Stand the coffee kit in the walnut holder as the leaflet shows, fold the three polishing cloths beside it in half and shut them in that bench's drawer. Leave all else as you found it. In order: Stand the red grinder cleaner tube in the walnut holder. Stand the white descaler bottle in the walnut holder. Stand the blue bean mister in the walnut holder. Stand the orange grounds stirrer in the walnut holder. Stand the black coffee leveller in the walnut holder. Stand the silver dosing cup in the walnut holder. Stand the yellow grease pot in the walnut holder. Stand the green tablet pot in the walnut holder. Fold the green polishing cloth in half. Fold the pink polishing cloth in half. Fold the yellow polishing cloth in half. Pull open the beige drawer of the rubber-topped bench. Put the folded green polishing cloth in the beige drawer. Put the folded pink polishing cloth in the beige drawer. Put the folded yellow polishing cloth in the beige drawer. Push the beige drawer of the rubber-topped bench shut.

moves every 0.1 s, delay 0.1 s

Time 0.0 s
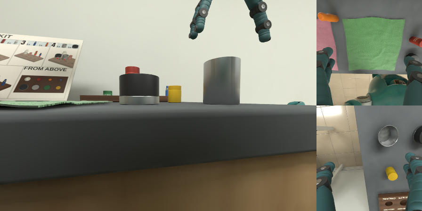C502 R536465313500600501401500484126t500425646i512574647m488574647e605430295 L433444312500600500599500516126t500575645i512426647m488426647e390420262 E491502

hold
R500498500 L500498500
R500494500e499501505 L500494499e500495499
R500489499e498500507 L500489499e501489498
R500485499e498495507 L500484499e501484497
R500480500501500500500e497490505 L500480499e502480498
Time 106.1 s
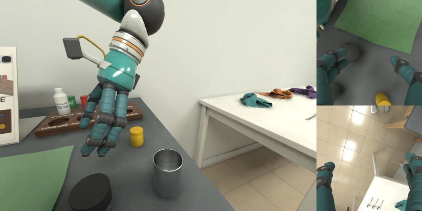C521 R586466243501600501430500572126t500425646i512574647m488574647e603443178 L470531297460585467435500576079t500549646i512452647m488452647e429447332 E546521

L508505479505484495500i500499500
L507505482505486496500
L506505485504488496500t500501500
L504509489502491497500
L503514493501495498500
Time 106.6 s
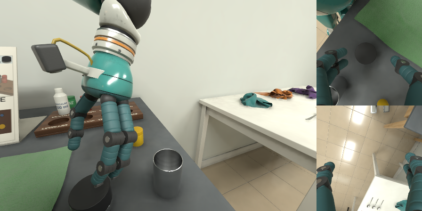C521 R586466243501600501430500572126t500425646i512574647m488574647e603443178 L474534287476591466418500557081t500549646i512452647m488452647e426447331 E546521

L501514497501498499500
L500511499
hold
hold
L500500500
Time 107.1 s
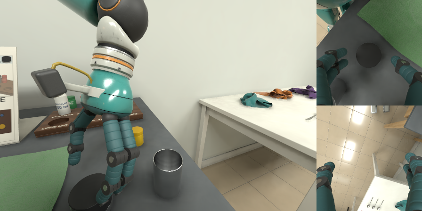C521 R586466243501600501430500572126t500425646i512574647m488574647e603443178 L474539285478591466416500554081t500550646i512452647m488452647e428449332 E546521

hold
L500501500
L499505499
L498509497t500499500
L498511496
L498512497t500497500i500503500m500503500
L499513498t500497500i500502500m500502500
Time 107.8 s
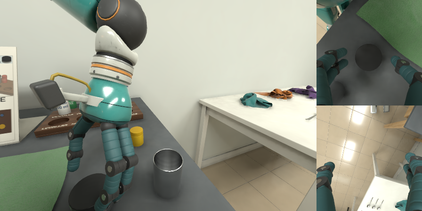C521 R586466243501600501430500572126t500425646i512574647m488574647e603443178 L474542284478591466416500554080t500549646i512452647m488452647e429451333 E546521

L499513499i500502500m500502500e509504502
L500511500
L500508501t500496500i500504500m500504500
L500504500t500501500i500500499m500501500
Lt500498500i500503500m500503500
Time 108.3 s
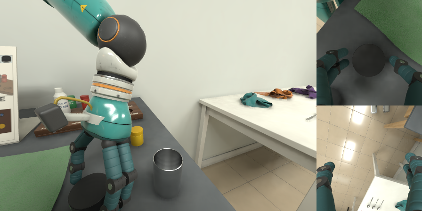C521 R586466243501600501430500572126t500425646i512574647m488574647e603442178 L473548284478591466416500554074t500546646i512454647m488454647e432453334 E546521

Lt500500499i500501500m500501500
Lt500497500i500502500m500502500
Lt500497500i500504500m500504500
Lt500495500i500505500m500505500
Lt500495500i500505500m500505500
Lt500495500i500505500m500505500
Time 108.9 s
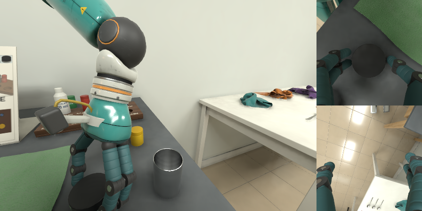C521 R586466243501600501430500572126t500425646i512574647m488574647e603443178 L473548284478591466416500554064t500541645i512460647m488460647e432453334 E546521

Lt500495500i500505500m500505500
Lt500495500i500505500m500505500
Lt500495500i500505500m500505500
Lt500499500i500505500m500501500
Li500501500
Lt500492499i500505499m500507499
Lt500484497i500511498m500513498
Lt500479494i500515496m500517496
hold
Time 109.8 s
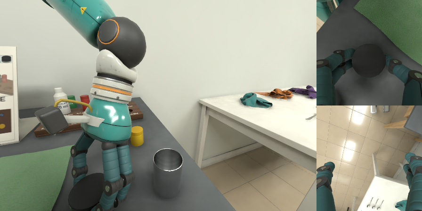C521 R586466243501600501430500572126t500425646i512574647m488574647e603443178 L473548284478591466416500554050t500534645i512467647m488466647e432453334 E546521

Lt500479494i500516496m500517496
hold
Li500516497
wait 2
L500497500
L500494500
L501492500
L501493500
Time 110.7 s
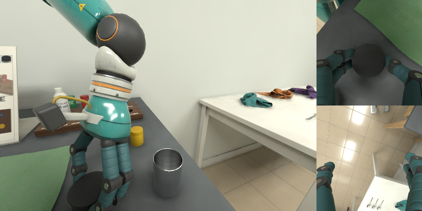C521 R586466243501600501430500572126t500425646i512574647m488574647e603443178 L473547284478591466416500554049t500533645i512467647m488466647e431453334 E546521

L500495500
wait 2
L500499500
hold
L499496502500502500500
L497493504500504500500
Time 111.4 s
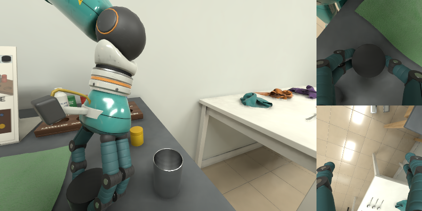C521 R586466243501600501430500572126t500425646i512574647m488574647e603442178 L473545284478591466416500554049t500533645i512467647m488466647e431452334 E546521

L496490506500505500500
L495488507500507500500
L493486510500509500500
L490486512500511501500
L487489515500513501500
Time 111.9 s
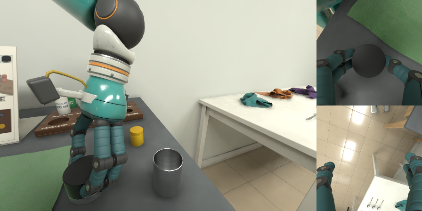C521 R586466243501600501430500572126t500425646i512574647m488574647e603442178 L471540287474591469423500564049t500533645i512467647m488466647e426449332 E546521

L484494517500515500500
L482497519500516500500
L480499519500516501500
L480499520501516501500
L481499520500516500500
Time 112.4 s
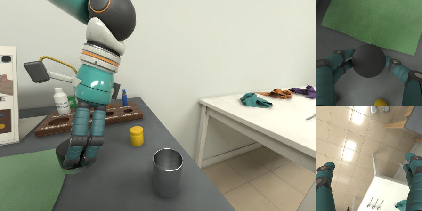C521 R586466243501600501430500572126t500425646i512574647m488574647e603443178 L462537297467591477443500583049t500533645i512468647m488466647e418448329 E546521

L481499520500516500500
L480499520501516501500
L480499519501517501500
L480499519500517500500
L480499520500516500500
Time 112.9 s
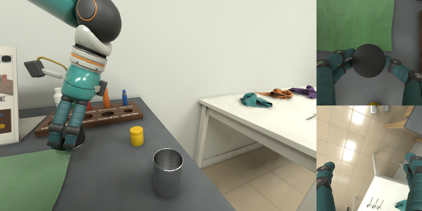C521 R586466243501600501430500572126t500425646i512574647m488574647e603442178 L451537308461591488471500596049t500533645i512468647m488466647e409449325 E546521

L480499520500516500500
L480498520500516501500
L480498519500516501500
L481499520501517500500
L480499520501517500500
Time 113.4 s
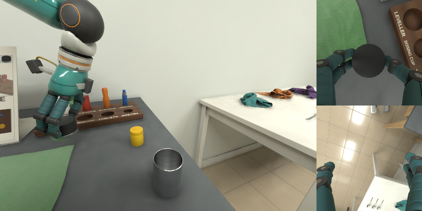C521 R586466243501600501430500572126t500425646i512574647m488574647e603443178 L440537319459591500501501600049t500533645i512468647m488466647e398449318 E546521

L480499520500516500500
L480499519500516501500
L480499519500517501500e480503481
L480499519500516500500
L480499519500516500500
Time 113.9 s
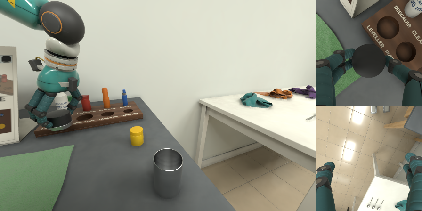C521 R586466243501600501430500572126t500425646i512574647m488574647e603443178 L429537330461591513532500595049t500533645i512468647m488466647e387450309 E546521

L480499518500515501500
L483500517500513500500
L485501516500511500500
L486502514500510500500
L487502513501509500500
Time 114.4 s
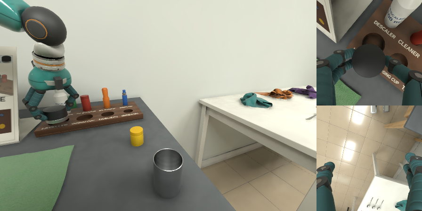C521 R586466243501600501430500572126t500425646i512574647m488574647e603443178 L419538340466591522555501584049t500533645i512468647m488466647e379450299 E546521

L489502511501507500500
L491502509500506500500e496503494
L494504505500504500500
L498506502
hold
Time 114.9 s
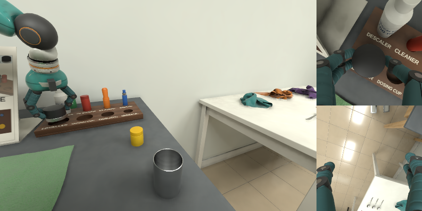C521 R586466243501600501430500572126t500425646i512574647m488574647e603443178 L414540346469591526565500576049t500533645i512468647m488466647e377450295 E546521

hold
L500499500
hold
hold
L501501500
L502502500
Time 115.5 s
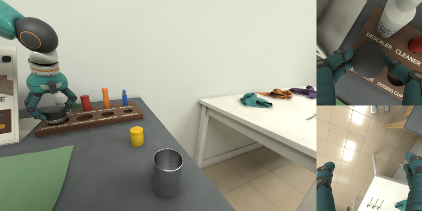C521 R586466243501600501430500572126t500425646i512574647m488574647e603443178 L414541346469591527565500576049t500533645i512468647m488466647e377450296 E546521

L501503500
L500504500
L500502500
hold
hold
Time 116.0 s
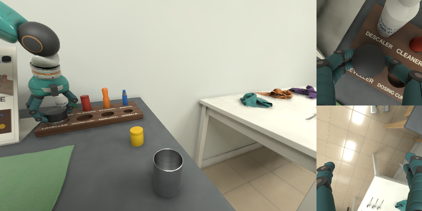C521 R586466243501600501430500572126t500425646i512574647m488574647e603443178 L414543346469591527565500576049t500533645i512468647m488466647e378450297 E546521

L501500500
hold
L500501500
L500501500
L500502500
L500502500
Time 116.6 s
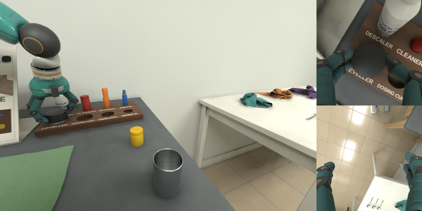C521 R586466243501600501430500572126t500425646i512574647m488574647e603443178 L414544347469591527565500576049t500533645i512468647m488466647e379450298 E546521

L500502500
L501503500
L501503500
hold
L500501499
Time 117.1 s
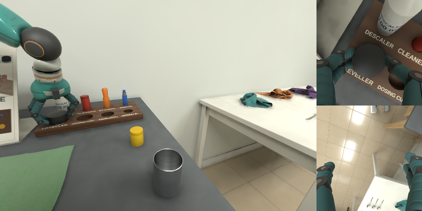C521 R586466243501600501430500572126t500425646i512574647m488574647e603443178 L414546347469591527565500576049t500533645i512468647m488466647e379450299 E546521

hold
hold
L499500500t500483496i500513497m500513498
Lt500494499i500505499m500505499
Lt500501500i500499500m500499500
Lt500502500i500498500m500498500
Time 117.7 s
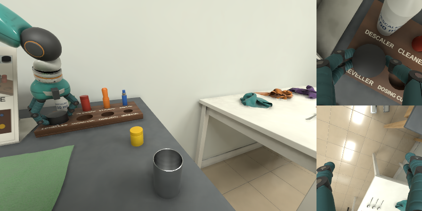C521 R586466243500600501430500572126t500425646i512574647m488574647e603443178 L414546347469591526565500576051t500535645i512467647m488466646e380450299 E546521

Lt500502500i500497500m500496500
Lt500503500i500496500m500495500
Lt500508500i500491500m500490500
Lt500507500m500490500
Li500495500m500491500
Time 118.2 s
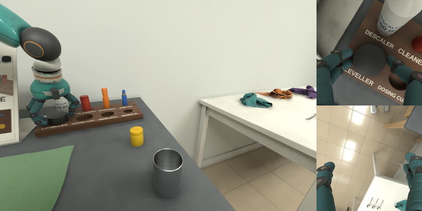C521 R586466243501600501430500572126t500425646i512574647m488574647e603443178 L414546347469591527565500576065t500541646i512460647m488459646e379450299 E546521

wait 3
Lm500501500
Lm500503500
hold
Lm500503500
L501499500
L501494499
L502488498500499501500m500502500
